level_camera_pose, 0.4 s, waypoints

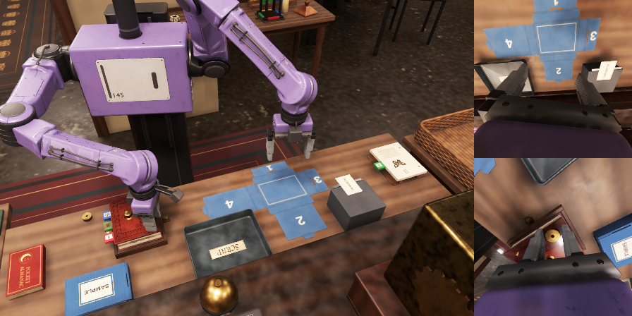R -232 795 580, 0 100 0, -6 0 -100, 36. L 142 667 713, 0 100 0, 100 0 7, 94. Base. Camera 869, 0 69 72, 100 0 0
R442699395500600500494500400036 L535667428500600500600500507094 B500500500

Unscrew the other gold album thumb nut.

R442699395500600500410501456036
